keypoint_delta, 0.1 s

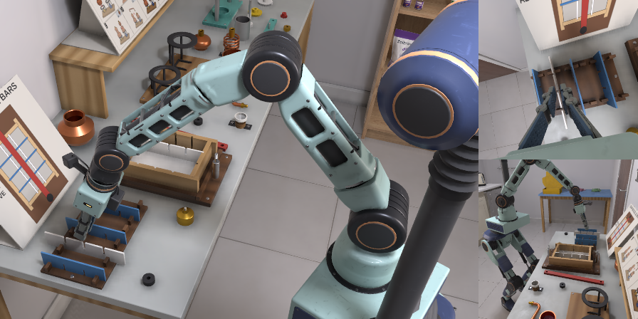R -292 953 814, -34 94 10, 27 -1 96, 13. Base. Camera 1807, 4 67 74, 100 -6 0

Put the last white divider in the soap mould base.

R499502496500500503497500495
